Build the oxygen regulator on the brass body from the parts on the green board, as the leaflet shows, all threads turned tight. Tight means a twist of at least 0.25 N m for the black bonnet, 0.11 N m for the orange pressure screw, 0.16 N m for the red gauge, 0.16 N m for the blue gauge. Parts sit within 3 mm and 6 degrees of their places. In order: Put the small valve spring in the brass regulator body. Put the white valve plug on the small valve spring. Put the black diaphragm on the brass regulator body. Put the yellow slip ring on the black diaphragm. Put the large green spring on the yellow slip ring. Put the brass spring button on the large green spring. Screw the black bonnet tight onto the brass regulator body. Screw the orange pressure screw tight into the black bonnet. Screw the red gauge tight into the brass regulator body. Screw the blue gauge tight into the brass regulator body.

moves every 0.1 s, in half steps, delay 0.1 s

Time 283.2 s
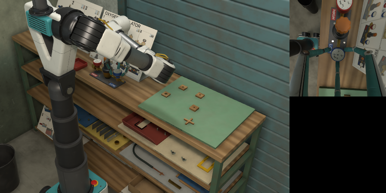C536 R469763666490599510587504550053t500466700i528516699m471516698e522707582

R497498500514354486500
R497498500513354488500
R496498499513352488500
R498498499514352486500i501500500m500501500e525446511
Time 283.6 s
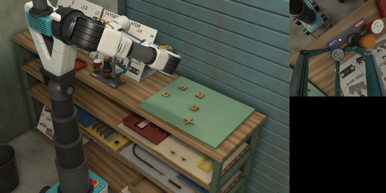C536 R469763666490599510521493597055t500465700i529517700m470517699e528698584

R498498499514354486500
R498498499514354486500
R496498499514354486500
R497498500514354486500
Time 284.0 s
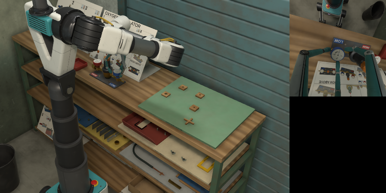C536 R469763666490599509442487580056t500465700i530517700m470517699e531689587

R497498500514354486500e518446513
R497498500514354486500
R497498500514354486500
R497498500514354486500
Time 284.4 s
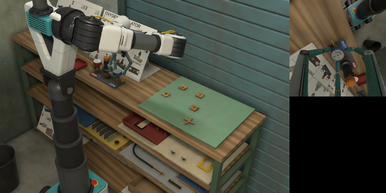C536 R469763666490599509403488520056t500465700i530517700m470517699e534681589

R498498499514354486500
R498498499514352486500
R497498500514360486500
R497498500511400491500
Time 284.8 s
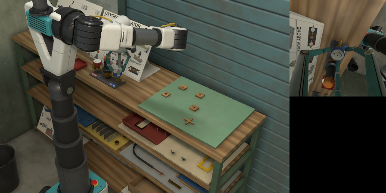C536 R469763666490599509427499432056t500465700i530517700m470517699e535674592

R497498500507444495500
hold
hold
hold
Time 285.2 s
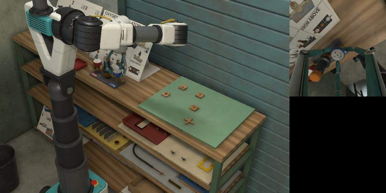C536 R469763666490599510463505407056t500465700i530517700m470517699e535671593

hold
Rt500505500i495498500m504497500
R497498500500502500500
Rt500505500i495498500m504497500
Rt500505500i499500500m504498500
